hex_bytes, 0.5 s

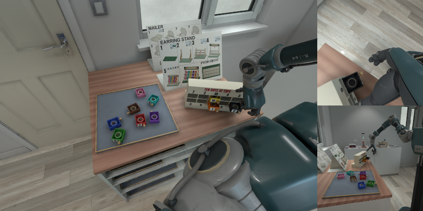R 379 445 428, 5 84 54, 46 46 -76, 93, tips 15 -7 124, 24 100 126, 7 101 125, -10 40 66, -22 39 60. Base. Head -50 48. Camera 1421, 0 74 67, 100 0 0

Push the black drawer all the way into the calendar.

86E73A8E68F99A5C140A1800800800800800800800800800800800800800800800800800800800800
